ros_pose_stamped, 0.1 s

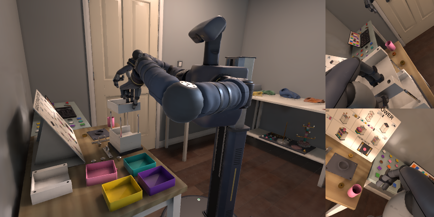R 420 -431 268, 0 0 -100, 99 17 0, 59, tips 15 10 124, 24 84 125, 6 84 125, -10 40 66, -21 39 60. L 414 -36 234, 5 -13 -99, -34 93 -13, 13, tips 15 -33 124, 24 -60 125, 6 -60 125, -10 -42 56, -22 -42 51. Base. Camera 516 763 437, -29 -92 -26, -96 29 3
right_pose: {position: {x: 0.4204, y: -0.4314, z: 0.2677}, orientation: {x: 0.645, y: 0.764, z: 0.001, w: 0.002}}
right_gripper: {position: 0.0595}
right_thumb: {thumb_x: 0.0149, thumb_y: 0.0096, thumb_z: 0.1244}
right_index: {index_x: 0.0236, index_y: 0.0840, index_z: 0.1253}
right_middle: {middle_x: 0.0063, middle_y: 0.0841, middle_z: 0.1254}
right_ring: {ring_x: -0.0099, ring_y: 0.0404, ring_z: 0.0659}
right_little: {little_x: -0.0214, little_y: 0.0391, little_z: 0.0600}
left_pose: {position: {x: 0.4139, y: -0.0361, z: 0.2339}, orientation: {x: -0.176, y: 0.982, z: -0.066, w: 0.013}}
left_gripper: {position: 0.0126}
left_thumb: {thumb_x: 0.0146, thumb_y: -0.0327, thumb_z: 0.1240}
left_index: {index_x: 0.0235, index_y: -0.0601, index_z: 0.1253}
left_middle: {middle_x: 0.0060, middle_y: -0.0604, middle_z: 0.1255}
left_ring: {ring_x: -0.0099, ring_y: -0.0422, ring_z: 0.0561}
left_little: {little_x: -0.0220, little_y: -0.0418, little_z: 0.0512}
base: {forward: 0.0000, left: 0.0000, turn_left: 0.000}

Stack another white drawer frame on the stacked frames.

right_pose: {position: {x: 0.4202, y: -0.4303, z: 0.2681}, orientation: {x: 0.645, y: 0.764, z: 0.001, w: 0.002}}
right_gripper: {position: 0.0596}
right_thumb: {thumb_x: 0.0151, thumb_y: 0.0096, thumb_z: 0.1244}
right_index: {index_x: 0.0235, index_y: 0.0842, index_z: 0.1253}
right_middle: {middle_x: 0.0062, middle_y: 0.0842, middle_z: 0.1254}
right_ring: {ring_x: -0.0099, ring_y: 0.0404, ring_z: 0.0657}
right_little: {little_x: -0.0211, little_y: 0.0391, little_z: 0.0601}
left_pose: {position: {x: 0.4111, y: -0.0397, z: 0.2248}, orientation: {x: -0.176, y: 0.982, z: -0.069, w: 0.013}}
left_gripper: {position: 0.0001}
left_thumb: {thumb_x: 0.0178, thumb_y: -0.0549, thumb_z: 0.1154}
left_index: {index_x: 0.0217, index_y: -0.0489, index_z: 0.1213}
left_middle: {middle_x: 0.0055, middle_y: -0.0491, middle_z: 0.1203}
left_ring: {ring_x: -0.0100, ring_y: -0.0423, ring_z: 0.0557}
left_little: {little_x: -0.0214, little_y: -0.0411, little_z: 0.0521}
base: {forward: 0.0001, left: 0.0000, turn_left: 0.000}
